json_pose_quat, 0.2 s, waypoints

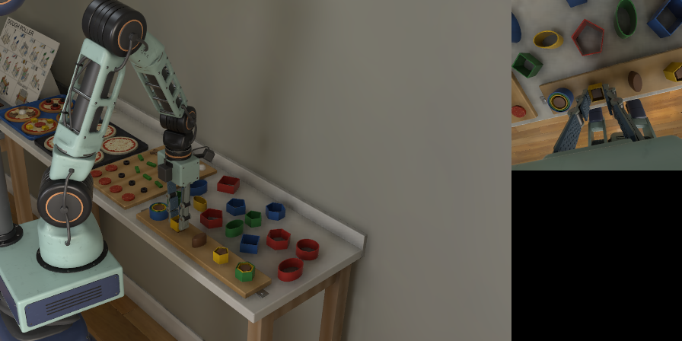R 337 89 51, 0 1 -100, 16 -99 -1, 29. Base. Camera -331 -1152 968, 52 71 -48, 82 -57 5
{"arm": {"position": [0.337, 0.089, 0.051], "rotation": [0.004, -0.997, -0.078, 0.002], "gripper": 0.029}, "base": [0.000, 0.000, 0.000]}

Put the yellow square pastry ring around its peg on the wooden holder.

{"arm": {"position": [0.337, 0.089, 0.045], "rotation": [0.004, -0.997, -0.078, 0.001], "gripper": 0.023}}
